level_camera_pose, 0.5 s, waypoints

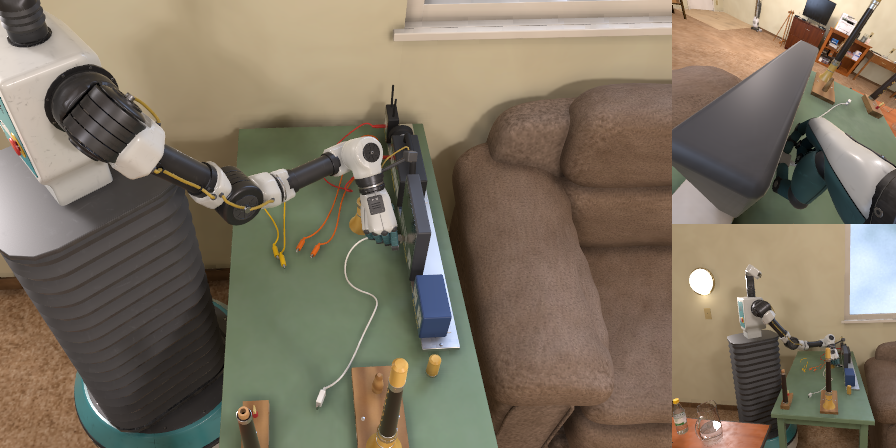R 150 1121 906, 29 96 0, 7 -2 -100, 7, tips 17 32 106, 19 63 107, 6 45 62, -10 42 56, -22 42 51. Base. Camera 1922, 1 76 65, 100 -1 0
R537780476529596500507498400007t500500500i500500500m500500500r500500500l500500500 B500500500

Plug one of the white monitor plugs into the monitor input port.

R539780477529596497498498400000t505529480i506473480m500500501r500500501l500499501
